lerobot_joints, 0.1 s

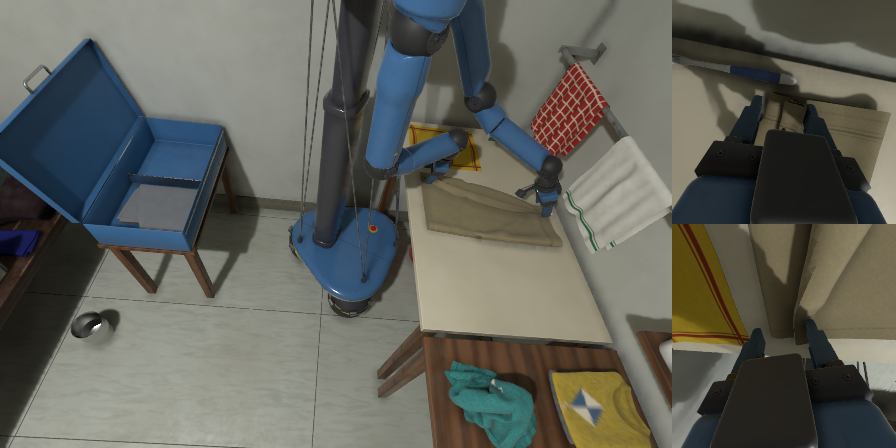R joints -56 -6 96 14 -85 33, 223 98 312, -15 21 -97, 37 -89 -26, 60. L joints -11 27 49 -19 -54 42, 662 157 310, 43 18 -88, 38 -92 0, 60. Torso joints 763. Base. Camera 193 -918 1215, -17 56 -81, 90 42 10
{"right_j1.pos": -56.5, "right_j2.pos": -5.5, "right_j3.pos": 95.9, "right_j4.pos": 14.1, "right_j5.pos": -85.0, "right_j6.pos": 33.0, "right_grip.pos": 64, "left_j1.pos": -11.5, "left_j2.pos": 26.7, "left_j3.pos": 49.4, "left_j4.pos": -18.9, "left_j5.pos": -53.9, "left_j6.pos": 42.1, "left_grip.pos": 63, "t1.pos": 762.8, "forward.pos": 0.0, "left.pos": 0.0, "turn_left.pos": 0.0}

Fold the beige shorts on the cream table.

{"right_j1.pos": -56.7, "right_j2.pos": -5.7, "right_j3.pos": 96.0, "right_j4.pos": 16.6, "right_j5.pos": -82.8, "right_j6.pos": 32.6, "right_grip.pos": 64, "left_j1.pos": -10.3, "left_j2.pos": 24.9, "left_j3.pos": 52.6, "left_j4.pos": -18.2, "left_j5.pos": -54.8, "left_j6.pos": 40.3, "left_grip.pos": 63, "t1.pos": 762.8, "forward.pos": 0.0, "left.pos": -0.1, "turn_left.pos": 0.0}
